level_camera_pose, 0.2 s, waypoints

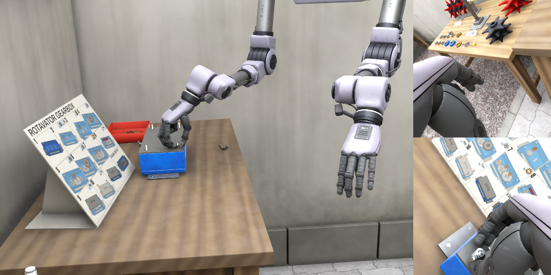R -119 449 1432, 0 100 0, -93 0 -38, 24, tips 11 27 123, 22 60 123, 5 71 125, -12 41 60, -27 38 54. L 320 440 1032, 0 100 0, 53 0 85, 96, tips 15 12 123, 26 -105 124, 5 -106 125, -16 -106 122, -40 -102 103. Base. Camera 1369, -2 29 96, 100 5 0
R470612608500600500407500462024t500500500i500500500m500500500r500500500l500500500 L580610508500600500553500585096t500500500i500500500m500500500r500500500l500500500 B500500500

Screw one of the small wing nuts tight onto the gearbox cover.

R470613608500600500407500462042t504494500i502518502m500504500r500499504l500500504
